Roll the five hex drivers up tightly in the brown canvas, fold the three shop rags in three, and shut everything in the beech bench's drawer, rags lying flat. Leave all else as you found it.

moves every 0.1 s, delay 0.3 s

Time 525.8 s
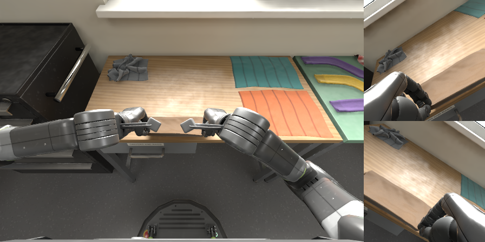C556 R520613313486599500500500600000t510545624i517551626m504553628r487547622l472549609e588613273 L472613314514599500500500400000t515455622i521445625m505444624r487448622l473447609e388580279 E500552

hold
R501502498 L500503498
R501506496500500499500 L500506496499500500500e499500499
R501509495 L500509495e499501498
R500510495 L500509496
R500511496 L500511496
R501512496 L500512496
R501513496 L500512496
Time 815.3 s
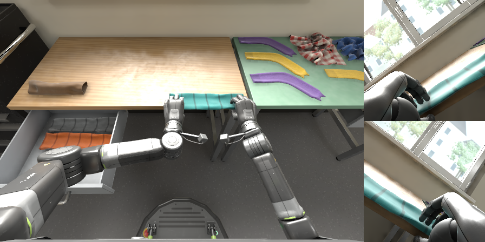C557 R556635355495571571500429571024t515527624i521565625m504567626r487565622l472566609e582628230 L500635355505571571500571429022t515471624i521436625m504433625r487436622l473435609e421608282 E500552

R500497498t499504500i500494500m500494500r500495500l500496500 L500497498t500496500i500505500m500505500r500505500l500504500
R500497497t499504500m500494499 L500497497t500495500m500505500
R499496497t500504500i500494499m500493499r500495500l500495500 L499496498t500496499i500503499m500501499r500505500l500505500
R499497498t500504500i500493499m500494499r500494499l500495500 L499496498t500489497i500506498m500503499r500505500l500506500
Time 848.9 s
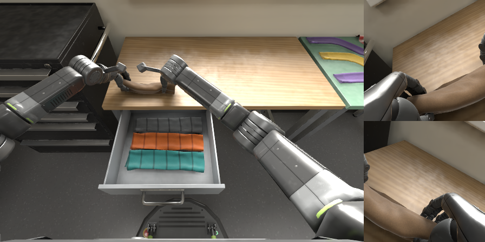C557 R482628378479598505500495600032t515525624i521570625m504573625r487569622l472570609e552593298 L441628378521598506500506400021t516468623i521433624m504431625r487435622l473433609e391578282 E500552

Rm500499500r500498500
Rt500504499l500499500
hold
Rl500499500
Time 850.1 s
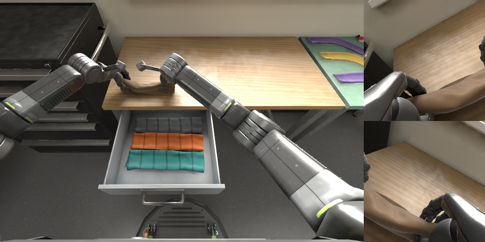C557 R482627378479598505500495600027t515528624i521568625m504571625r487567622l473567609e552593299 L441627378521598506500506400021t516468623i521433624m504431625r487435622l473433609e391578282 E500552

R501493498 L500493498
R501492498i500498500 L501492497
R502492497t500504500r500498499l500499500 L501492497
R502492497 L501492497
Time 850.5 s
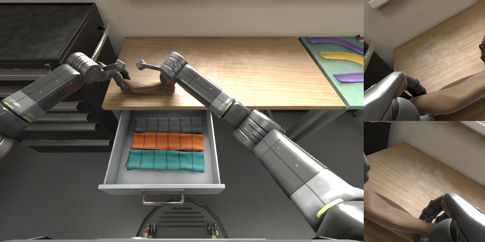C557 R482625377479598505500495600026t515528624i521566625m504570625r487567622l473567609e552592299 L441625378521598506500506400021t516468623i521433624m504431625r487435622l473433609e391577282 E500552

R501493497i500498500m500499500r500497499 L501493497
R501492498t500505499l500499500 L501493497
R501492498i500497500m500498500r501496500 L501493498
R501492497t500506499l500498500 L501492498
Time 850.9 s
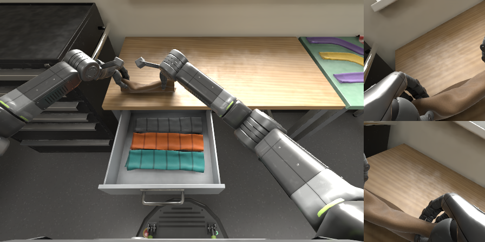C557 R482623377479598505500495600025t515528624i521566625m504570625r487566622l472566609e553592299 L441623377520598506500506400021t516468623i521434624m504431625r487435622l473433609e390577282 E500552

R501493497 L501493497
R501494498i499497499m500499500r500496499e502496503 L501494497
R501495498m500499500l500499500 L500495498t499504502i500499501m500501501r500503500l500503500
Lt499501502i500502501m500504501
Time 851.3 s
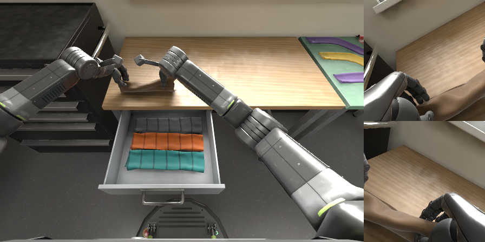C557 R482620376479598505500495600022t515529624i521564625m504568625r488565623l472564609e553591299 L441620376521598506500506400020t516468623i521434624m504431625r487435622l473433609e389576282 E500552

Lm500505500
Rt500504499 Lt500497500i500505500m500506499
Rt500503499i500498500 Lt500498500i500501500m500501500
Lt500494498i500503499m500501499
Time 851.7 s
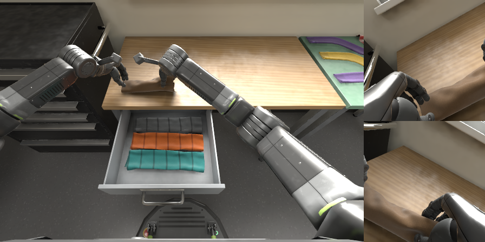C557 R482619376479598505500495600022t515529624i520564625m504567625r487564622l472563609e554590300 L441619376521598506500506400020t515470624i521435625m504434626r487438622l473436609e389575281 E500552

R501499499 Lt500497499i500500499m500499500r500498500l499498500
R501500499t500503500i500499500r500497499l500499500 Lt500511501i500489501m500489501r500487502l499487502
R501502500 L501498500t500528502i500474502m500480502r500477501l498477500
R501504500t500502500 Lt500532501i500472501m500478501r500473499l500475497
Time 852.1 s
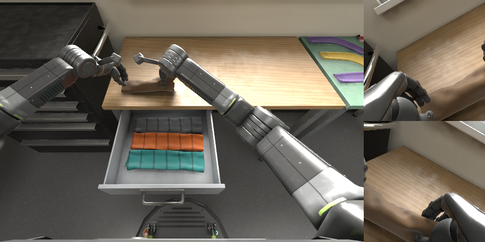C557 R482619376479598505500495600022t515529624i521564625m504567625r487563622l472563609e554590300 L441619376521598506500506400012t515465623i521438625m504436625r487438622l473436609e389575281 E500552

R501505500t500503499 L502498500499500499500i500482499m500483499l501485497
R501505500 L502498500m500489499r500490499l502494498
R501505500 L501498501l501497499
R501506500 L501498501
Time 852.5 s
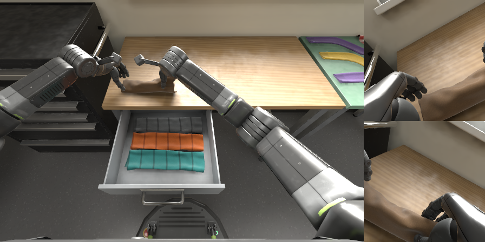C557 R482621376479598505500495600023t515528625i521564626m504567625r487563622l472562609e554591300 L441619376521598505500505400071t515496625i521409626m504412626r487409622l472408608e389575282 E500552

R501506500t500502500
R502505500 L502498500499500499500
R502504500
R502504500 L501497500
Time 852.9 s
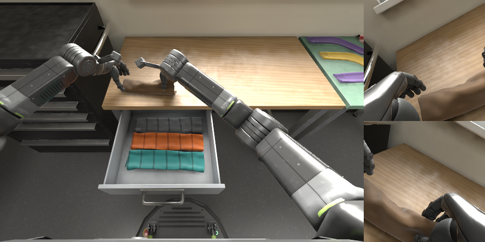C557 R482624376479598505500495600023t515528625i521564626m504567625r487563622l472562609e553592299 L441619377521598505500505400078t515500625i521407626m504407626r487406622l473405607e390575282 E500552

R501504499 L501498500
R501503499 L501498501
R502504500 L501498501499500500500
R502505501 L501498501499500499500
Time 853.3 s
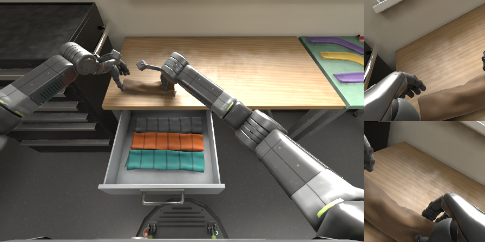C557 R482626377479598505500495600023t515528625i521564626m504567625r487562622l472562609e553593299 L441618377522597504500504400078t515500625i521407626m504407626r487406622l473405607e390575283 E500552

R502506500
R502508500 L501499500
R502509500r500499500 L501498501
R503509500 L502498501499500500500
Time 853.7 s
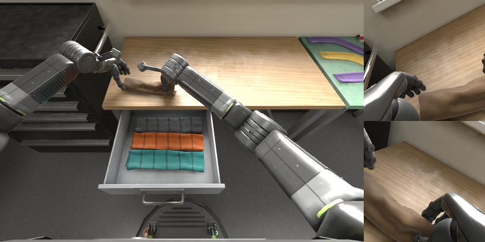C557 R482627377479598506500494600024t516528625i521565626m504567625r487561621l472562609e553593299 L442618378523597503500503400078t515500625i521407626m504407626r487406622l473405607e391575284 E500552

R503510500
Rt499504499i500497499 L501499501
Rm500499500 L500499501500500499500
Rt499506499i500495499m500498500
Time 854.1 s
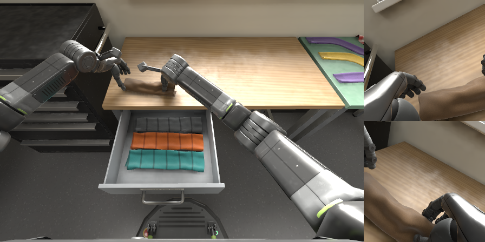C557 R482628378478597506500494600024t516528625i521566626m504568625r487561622l472562609e553593299 L442618379524597502500502400078t515500625i521407626m504407626r487406622l473405607e391575285 E500552

Rt499507499i500494499 L501499500500500500500
hold
Rt499507499
hold
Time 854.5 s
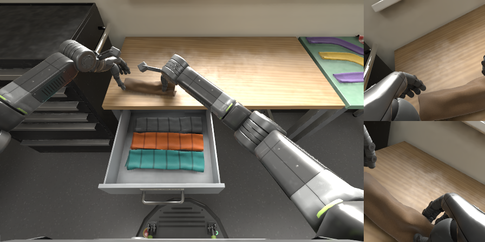C557 R482628378478597506500494600023t517529624i521566626m504568625r487560622l472562609e553593299 L442618379524597502500502400078t515500625i521407626m504407626r487406622l473405607e391575285 E500552

Rt498505499
Ri500495499
Rt498504500 L501499501
Ri500496499
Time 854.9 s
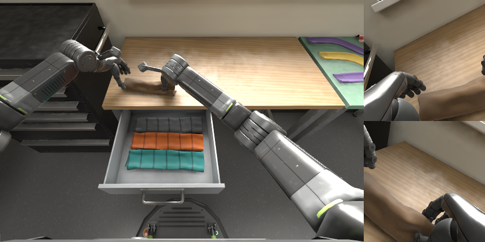C557 R482628378478597506500494600022t517530624i521565626m504568626r487560622l472562609e553593299 L442618379524597502500502400078t515500625i521407626m504407626r487406622l473405607e391575285 E500552

Rt498504500
Rt498503500
Rt498502500m500498500
Ri500497499
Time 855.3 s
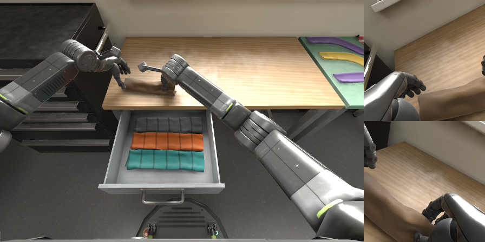C557 R482628378478597506500494600022t517530624i521565626m504568626r487560622l472562609e553593299 L442618379524597502500502400078t515500625i521407626m504407626r487406622l473405607e391575285 E500552

Rt498502500m500499500
Rt498501500
hold
Lt500502500i500498500m500498500r500499500l500499499
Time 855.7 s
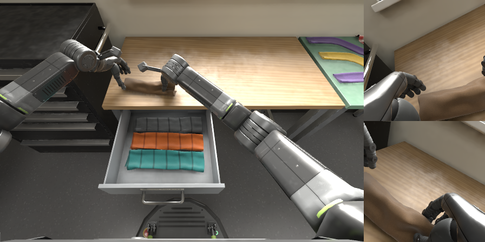C557 R482628378478597506500494600023t517530624i521566626m504568626r487560622l472562609e553593299 L442618379524597502500502400078t515500625i521407626m504407626r487406622l473405607e391575285 E500552

Rt498503499 L501500501r500498500l500498499
R503506499t498506499i500496499m500498499 L502501502500501499500
R503504499 L504502504501503498500l499497499
R502503499t498509498i500495499m500497499 L505504506501504497500
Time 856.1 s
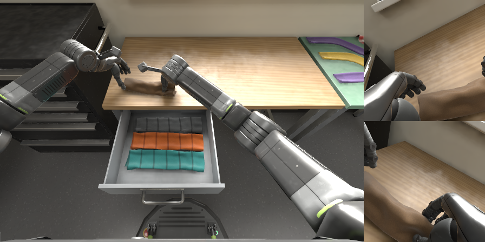C557 R482628378478597506500494600025t517527625i521565625m504568626r487560622l472562609e553593299 L442618379524597502500502400081t515501625i521406626m504405626r487405622l473406607e392575285 E500552

R502501499 L506505507501504497500
R502499498 L506506506501504497500
R503498498t499506499 L505507503501503498500
R502496498i500496499 L504509501500503499500
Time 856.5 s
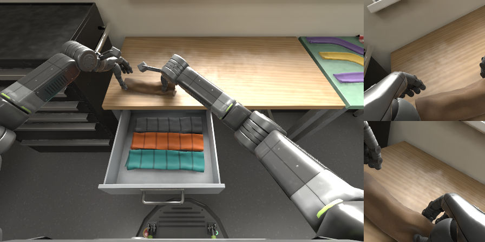C557 R482628378479598505500494600022t517529624i521565625m504568625r487560622l472562609e553593299 L444620381528596501495503400081t515502625i521405626m504405626r487404622l472404606e394576286 E500552

R502495497t499504499 L503510500500502499500
R501494498t499503500i500497500m500499500 L503509500500502499500
R501494499t499502500 L503508499
R500495499i500498499m500501500 L502507499
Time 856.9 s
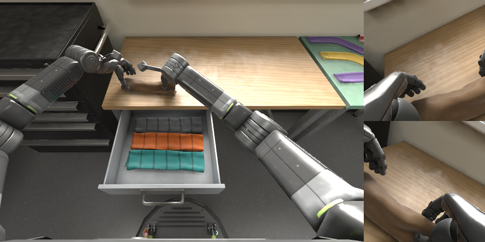C557 R483627377479598505500495600021t516530624i521565625m504566625r487560622l472562609e553593298 L445624382530595500491503400081t515502625i521405626m504405626r487404622l472403606e395578286 E500552

Ri500497499m499500500r500498500l500499500 L501508499
L501508499
R501498499i500498500l500499500 L501506499
L500504499
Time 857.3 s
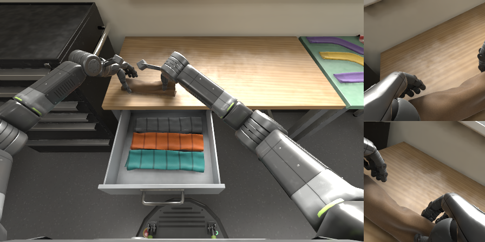C557 R483625377479598505500495600021t515529625i521564625m504566625r487560622l472562609e553593299 L446628383531595500490503401081t515502625i521405626m504405626r487404622l472403606e396580286 E500552

hold
L501500499
hold
hold
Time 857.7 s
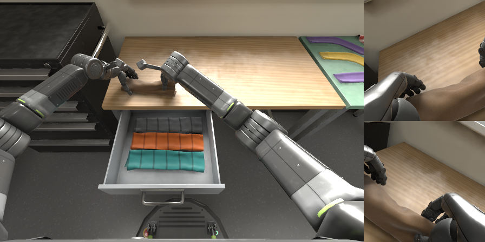C557 R483625377479598505500495600021t515529625i521564626m503566625r487560622l472561609e553593299 L446630383531595500490503401081t515502625i521405626m504405626r487404622l472403606e397581286 E500552

hold
hold
hold
L501498498
hold
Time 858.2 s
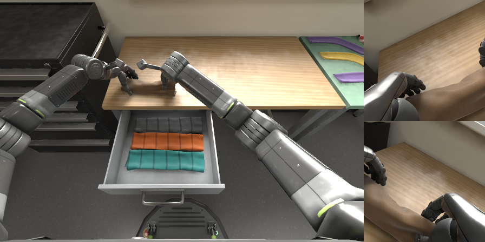C557 R483625377479598505500495600021t515529625i521564626m503566625r487560622l472561609e553593299 L446631383531595500490503401081t515502625i521405626m504405626r487404622l472403606e397581286 E500552

hold
Lt500501500
L501499498t500495500i500505500m500506500r500506500l500505502
Lt500489500i500511500m500511500r500511500l500510503
L501499497i500511500m500512500r500511500l500510502
L500498496t500491500i500504500m500505500r500505500l500507501
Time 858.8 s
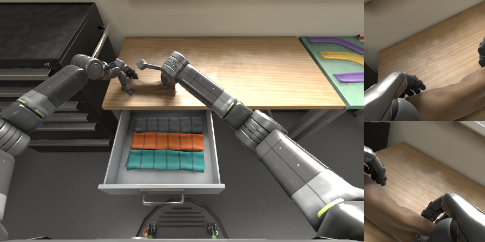C557 R483625377479598505500495600021t515529625i521564626m503566625r487560622l472561609e553593299 L446630382531595500490503401082t515502625i521405626m504405626r487404622l472403606e397581286 E500552

L500498495t500498500i500504500m500504500r500505500l500504500
L501498495t500498500
L501499496500499499500t500497500i500503500
L501499496
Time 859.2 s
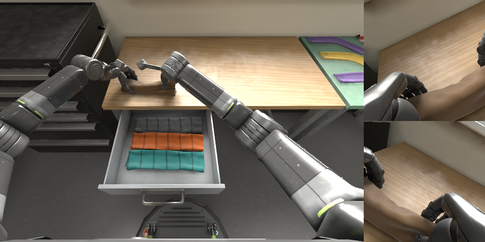C557 R483625377479598505500495600021t515529625i521564626m503566625r487560622l472561609e553593299 L446630381531595500490503401059t515490625i521416626m504417626r487415622l473415609e396581285 E500552

L501499496t500499500i500502500m500502500r500505500l500503500
R501498499 L501498496t500495499i500504499m500504499r500508500l500506500
L501498496t500490499i500507499m500505499l500506500
L501499496m500504499r500506500l500505500
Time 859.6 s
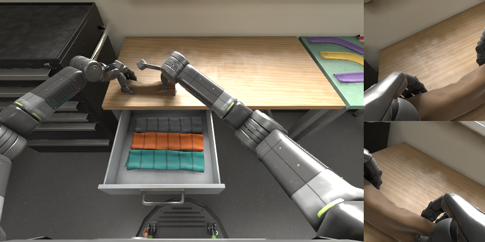C557 R483625377479598505500495600021t515529625i521564626m503566625r487560622l472561609e553593299 L446630380532595500491503400054t515488625i521419626m504419626r487418622l473417609e395581284 E500552

R501498498 L500499495500499500500t500495500i500504500m500504500r500505500l500505500
R501498497 L501499495m500503500r500506500l500505500
R501499495 L501499494500499500500t500499500m500503500r500506499l500504500
R501499494 L501499492500498500500i500502500l500504500
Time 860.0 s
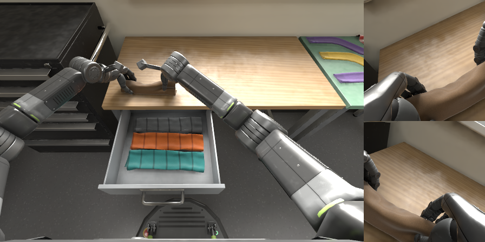C557 R483625377479598505500495600021t515529625i521563626m503566625r487560622l472561609e553593299 L446630379532595500491503400041t515481624i521426625m504424625r487425622l473424609e394581283 E500552

R501498494 L501499491m500502500r500503500
R502498494 L501498492500498500500l500502500
R502499493 L501498493r500502500
R501499493 L501499492500498500500m500501500l500501500
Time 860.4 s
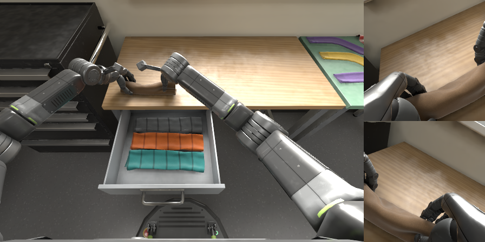C557 R483625375479598505500495600020t515529625i521563626m503566625r487560622l472561609e554594298 L446630376532595501493503400037t515480624i521428625m504428625r487431621l473430609e392582281 E500552

R501499493 L501499492l500501500e495497497
R501498493 L501499492500498500500r500501500
R502498494 L501498492l500501500
R501498494 L502499492500498501500
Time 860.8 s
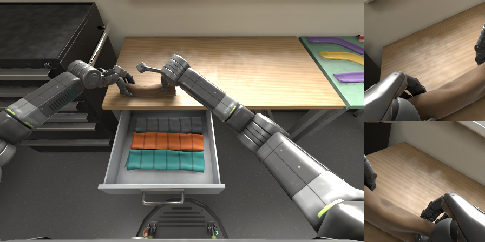C557 R483625373479598505500495600020t515530625i521563626m503566625r487559622l472561609e555595297 L446630373532595502496504400036t515480624i521429625m504429625r487433622l473431609e390581279 E500552

R501498493e503499500 L501499492
R501499493 L501499492500499500500
R501498495 L501498494500499500500
R501499496 L501498495500499500500t500501500
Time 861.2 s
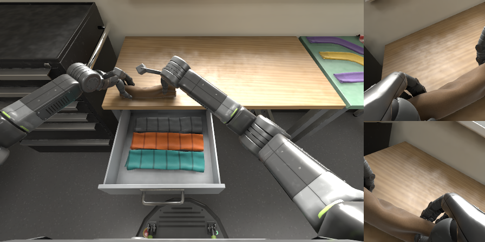C557 R483625370479598505500495600020t515530625i521563626m503566625r487559622l472561609e557596297 L446630370531595503499504400036t515480624i521429625m504429625r487434622l473432609e388581277 E500552

hold
L501499499
hold
hold
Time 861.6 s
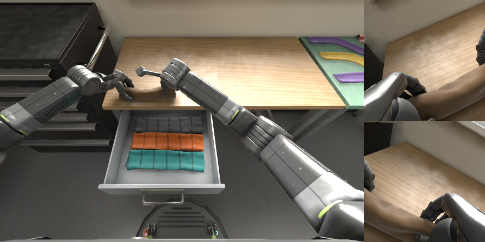C557 R483625369479598505500495600020t515530625i521563626m503566625r487559622l472561609e558596297 L446630369531595503500504400036t515480624i521429625m504429625r487434622l473432609e387581276 E500552

hold
R501499499t500501500m501500500r501500500
R501500499t501500500i500501500r500503500l500503500
R501501499t500494500i500507500m500505500r500509500l500509500
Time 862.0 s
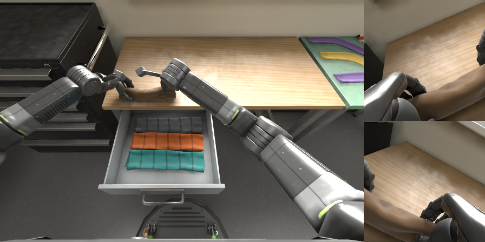C557 R483625369479598505500495600020t515530625i521563626m503566625r487559622l472561609e558596297 L446630368531595503500503400037t515481624i521429625m504429625r487434622l473432609e387581276 E500552

R501502499t500498499i500503499m499500500r500506500l500507500
R501502499t500494499i500506499m500505500r500509500l500509500
R501501499t500498500i500502500m500501500r500503499l500503500
R501500499t500493500i500507500m500506500r500507499l500507500
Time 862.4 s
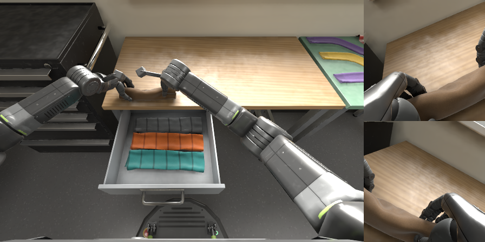C557 R483626369479598505500495600027t515526624i521568625m504569625r487567622l472568609e558597296 L446630369531595503500503400037t515481624i521429625m504429625r487434622l473432609e387581276 E500552

Rt500492500i500507500m500507500r500507500l500508500
Rt500494500
Rr500503500
hold
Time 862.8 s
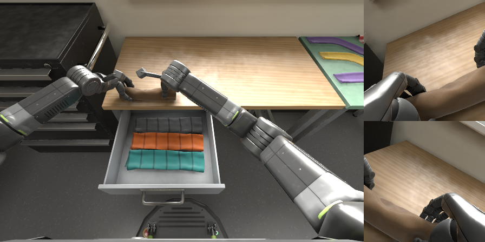C557 R483626369479598505500495600040t515520624i521574625m504574625r487575621l472577610e558597296 L446630369531595503500503400037t515481624i521429625m504429625r487434622l473432609e387581276 E500552

Rt500498500i500502500m500502500r500502500l501502500
Rt500497500i500503500m500503500r500503500l501503500
hold
hold
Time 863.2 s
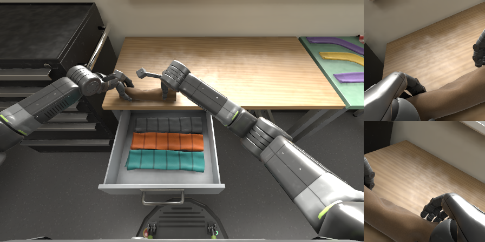C557 R483626369479598505500495600046t515517624i521577625m504577625r487578622l472580609e558597296 L446630369531595503500503400037t515481624i521429625m504429625r487434622l473432609e387581276 E500552

Rt500498500i500502500m500502500r500502500l500502500
Rt500497500i500503500m500503500r500503500l500503500
Rl500502500
hold
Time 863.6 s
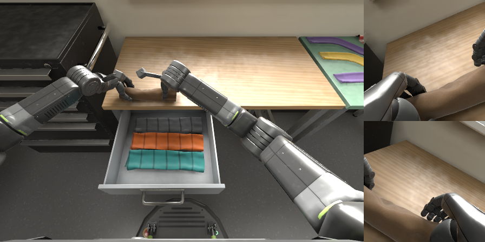C557 R483626369479598505500495600051t515514624i521580625m504580625r487580622l473583609e558597296 L446630369531595503500503400037t515481624i521429625m504429625r487434622l473432609e387581276 E500552

Rt501498500i500502500m500502500r500502500l500501500
Rt501497500i500503500m500503500r500503500l500503500
Rl500502500
Rt500498500
Rt500498500i500502500m500501500r500502500l500501500
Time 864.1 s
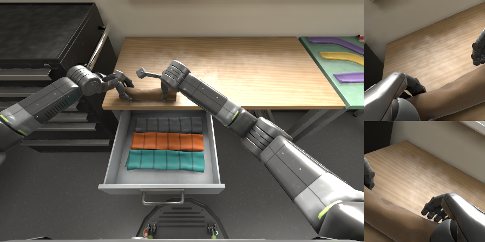C557 R483626369479598505500495600059t515510624i521584625m504584625r487585622l472588609e558597296 L446630369531595503500503400037t515481624i521429625m504429625r487434622l473432609e387581276 E500552

Rt500497500i500503500m500503500r500503500l500503499
Rt500497500
hold
Rt500498500i499502500m500501500r500502500l500501500
Rl500501500
hold
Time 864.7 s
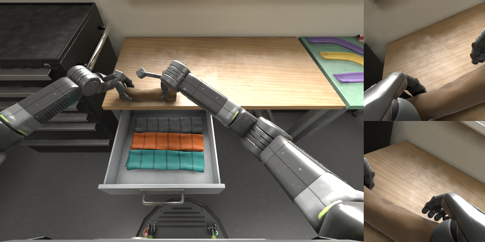C557 R483626369479598505500495600068t515505624i521588625m504588625r487589622l472591609e558597296 L446630369531595503500503400037t515481624i521429625m504429625r487434622l473432609e387581276 E500552

R500500499500500501500
R499502499500499502500
R498503499499499503500
R498503499499500503500
R497503498500500504500
R498503498500500503500
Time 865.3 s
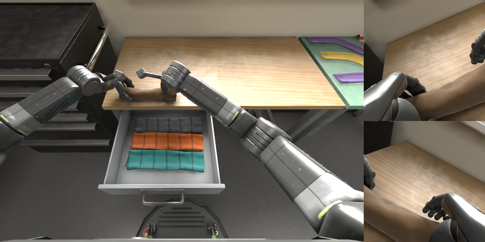C557 R483627368477597505499495600070t515505624i521589625m504589625r487590622l472592608e558598296 L446630369531595503500503400037t515481624i521429625m504429625r487434622l473432609e387581276 E500552

R498503499499500503500
R498503499499500503500
R499502498
R500501499500500501500
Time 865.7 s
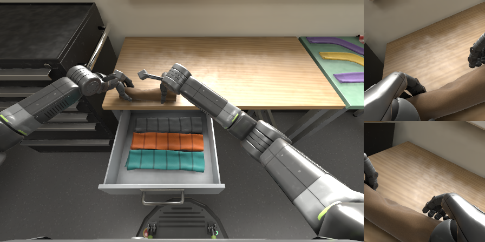C557 R481629368473596504500496600070t515505624i521589625m504589625r487590622l472592608e557599295 L446630369531595503500503400037t515481624i521429625m504429625r487434622l473432609e387581276 E500552

R500499499
R500499499
hold
hold
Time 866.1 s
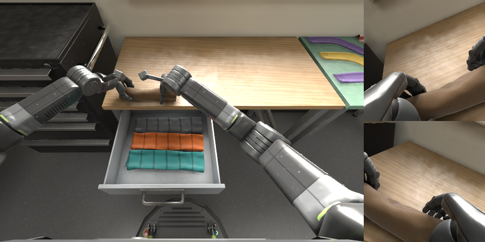C557 R480630368471596503500497600070t515505624i521589625m504589625r487590622l472592608e557600294 L446630369531595503500503400037t515481624i521429625m504429625r487434622l473432609e387581276 E500552

hold
R501499497501500501500t500502500i500498500r500495500l500496501 L501499496502500500500
R501499496t500507500i500496500m500498500r500493500l500493501 L501498494503499500500
R501499495t500503500i500497500r500498500l500498500 L501498494
R501499495t500503500i500498500r500496500l500497500 L501499495501500501500
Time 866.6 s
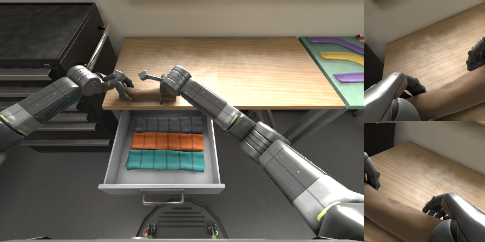C557 R480630368470595503500496600069t515505624i521589625m504589625r487589622l472590609e558600294 L446630368531595504500504400037t515481624i521429625m504429625r487434622l473432609e387581276 E500552

R501499495t500506500i500495500m500497500r500495500l500496500 L501499495
R501499495501500500500t500504500m500495500r500497500l500497500 L501499495501500500500
R500499495m500495500 L501499495
R500499495t500503500i500498500m500499500r500496500l500497500 L501499494
